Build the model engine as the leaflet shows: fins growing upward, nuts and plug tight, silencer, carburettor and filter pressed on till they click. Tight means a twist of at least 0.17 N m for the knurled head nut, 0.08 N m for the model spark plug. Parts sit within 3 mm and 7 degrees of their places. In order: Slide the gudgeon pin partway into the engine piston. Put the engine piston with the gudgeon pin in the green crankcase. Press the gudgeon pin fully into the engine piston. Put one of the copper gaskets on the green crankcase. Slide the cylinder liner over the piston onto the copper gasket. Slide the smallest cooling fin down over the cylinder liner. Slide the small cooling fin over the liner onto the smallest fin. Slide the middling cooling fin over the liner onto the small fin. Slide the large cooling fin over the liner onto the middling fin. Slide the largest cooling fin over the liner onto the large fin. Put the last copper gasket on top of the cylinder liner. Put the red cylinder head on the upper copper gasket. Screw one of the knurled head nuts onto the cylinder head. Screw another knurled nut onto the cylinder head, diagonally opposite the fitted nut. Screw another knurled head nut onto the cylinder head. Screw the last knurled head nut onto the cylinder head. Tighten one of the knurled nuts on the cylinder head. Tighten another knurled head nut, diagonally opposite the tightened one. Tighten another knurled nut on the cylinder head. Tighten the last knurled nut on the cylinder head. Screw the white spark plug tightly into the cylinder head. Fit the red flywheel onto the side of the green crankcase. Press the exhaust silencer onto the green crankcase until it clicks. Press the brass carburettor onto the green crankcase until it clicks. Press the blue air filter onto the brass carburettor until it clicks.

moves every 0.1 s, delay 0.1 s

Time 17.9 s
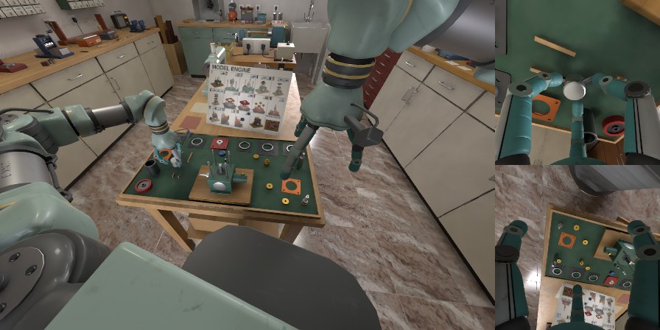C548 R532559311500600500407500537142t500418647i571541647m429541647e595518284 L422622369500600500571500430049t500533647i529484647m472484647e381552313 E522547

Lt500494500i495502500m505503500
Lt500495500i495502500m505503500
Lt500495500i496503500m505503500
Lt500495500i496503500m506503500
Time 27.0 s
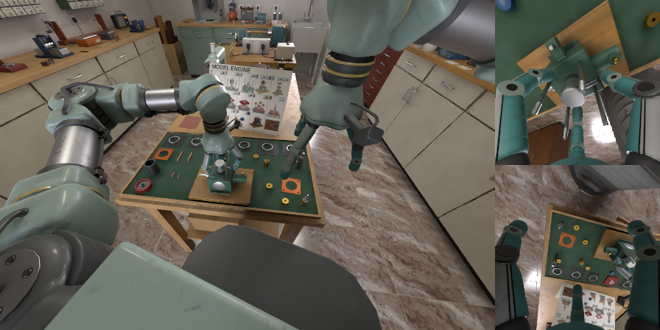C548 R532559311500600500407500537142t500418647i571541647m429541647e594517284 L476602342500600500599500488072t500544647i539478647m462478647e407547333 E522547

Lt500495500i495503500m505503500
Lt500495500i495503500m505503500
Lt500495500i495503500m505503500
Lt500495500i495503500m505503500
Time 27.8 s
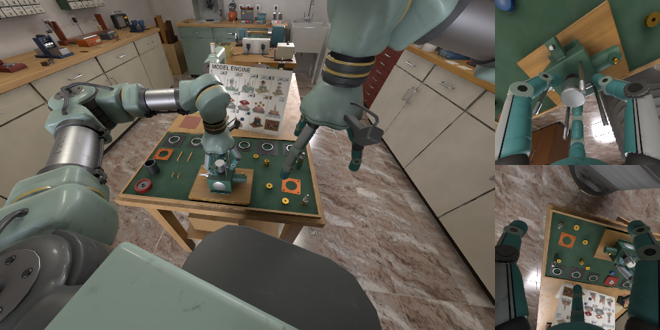C548 R532559311500600500407500537142t500418647i571541647m429541647e594517284 L476602342500600500599500488043t500530647i526485647m475486647e407547333 E522547

Lt500495500i495503500m505503500
Lt500495500i495503500m503502500
Lt500495500i499500499m501500499
Lt500495500
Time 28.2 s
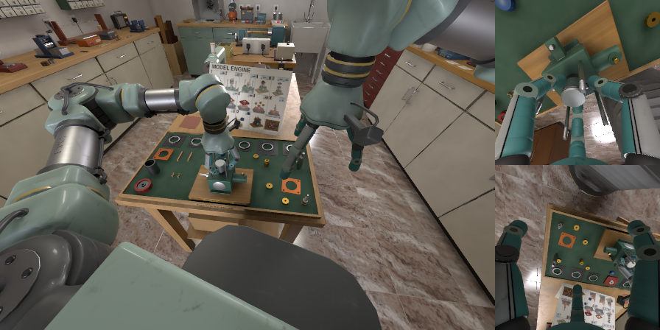C548 R532559311500600500407500537142t500418647i571541647m429541647e594517284 L476602342500600500599500488035t500525647i523487648m478488648e407547333 E522547

Lt500495500
Lt500495500
Lt500495500
Lt500495500
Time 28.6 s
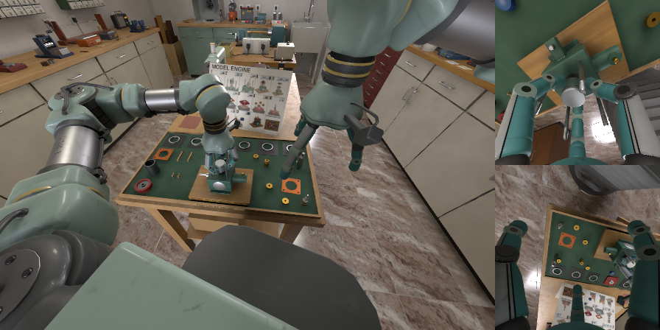C548 R532559311500600500407500537142t500418647i571541647m429541647e594517284 L476602342500600500599500488031t500518647i523486647m477487647e407547333 E522547

Lt500498499i498502499m503502499
Lt500495497i492505497m509505497
Lt500491495i487508495m514508494
Lt500490495i485508494m515508493
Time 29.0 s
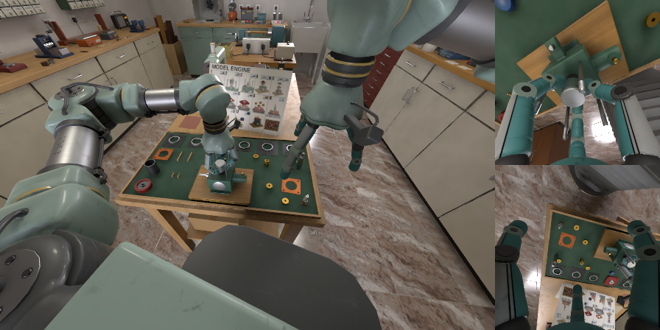C548 R532559311500600500407500537142t500418647i571541647m429541647e594517284 L476602342500600500599500488028t500516646i523487646m478488647e407547333 E522547

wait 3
L500497499
hold
hold
L501497499
hold
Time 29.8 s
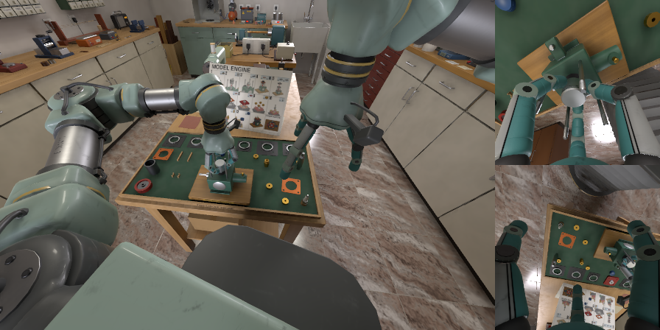C548 R532559311500600500407500537142t500418647i571541647m429541647e594517284 L476601342500600500599500488027t500515646i522488646m479489646e407547333 E522547

hold
hold
Li486507494m515506494
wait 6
Lt500492496m516506493
hold
hold
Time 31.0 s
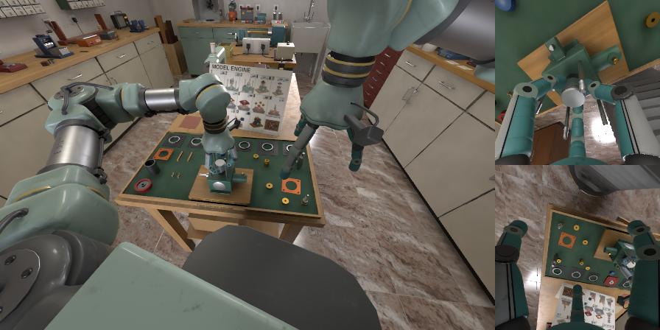C548 R532559311500600500407500537142t500418647i571541647m429541647e594517284 L477601342500600500599500488027t500515646i522487646m479488647e407547333 E522547

L500498499
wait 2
Lt500496498i492503497m508503497
Lt500499500i499500500m501500500
Lt500501500i501499500m499499500
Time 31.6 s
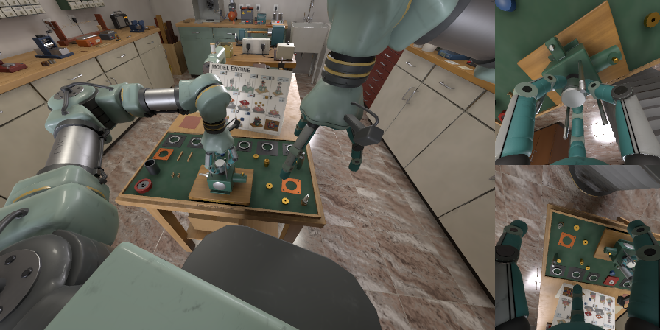C548 R532559311500600500407500537142t500418647i571541647m429541647e594517284 L476601342500600500599500488028t500515646i522487646m478488647e407547333 E522547

Lt500503500i502499500m498499500
Lt500504500i503498500m497498500
Lt500511500i506497500m495497500
Li504498500m496497499
